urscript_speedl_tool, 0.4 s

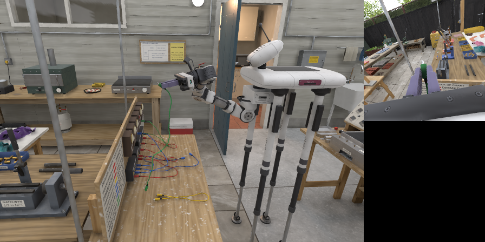R -77 222 966, -92 17 -36, -36 3 93, 12. Base. Camera 889, 0 37 93, 100 -1 0

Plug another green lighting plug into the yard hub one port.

speedl(in_tool([0.000, 0.000, 0.000, 0.00, 0.00, 0.00]), a=5)
rq_move(255)
set_base([0.000, 0.000, 0.000])
